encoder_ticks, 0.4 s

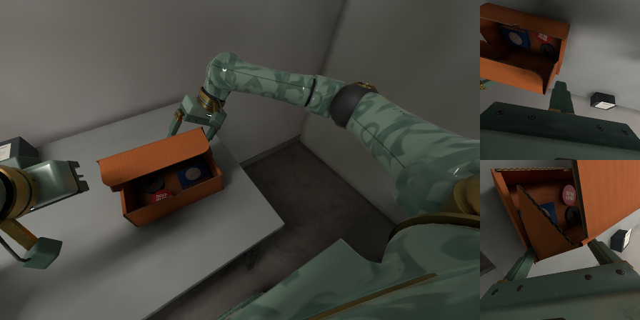R joints 82 38 -70 89 118 -80 68, 573 -98 124, 8 57 -82, -1 82 57, 100. L joints 107 47 -91 138 91 -98 120, 468 133 205, 57 -14 -81, 9 99 -10, 0. Torso joints 252. Base. Camera 168 -37 501, 55 -31 -77, -49 -87 0
2976,2475,1247,3056,3388,1135,2820,100,3271,2583,1016,3613,3078,929,3412,0,252,0,0,2048

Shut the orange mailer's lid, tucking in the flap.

2967,2474,1247,3053,3385,1139,2808,100,3331,2424,1042,3486,3202,936,3431,0,251,0,0,2048
